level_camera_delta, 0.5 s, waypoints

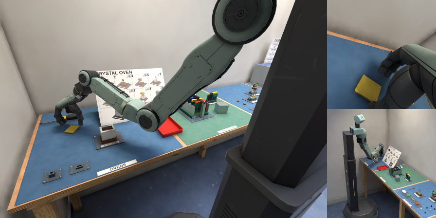R -444 438 650, 0 100 0, -100 0 6, 71, tips 20 11 149, 31 101 150, 9 101 150, -13 48 79. Base. Camera 483, 3 46 89, 100 -6 0

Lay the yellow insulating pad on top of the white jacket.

R498517489499499500490t500504500i500494500m500495500r500500500 B500500500
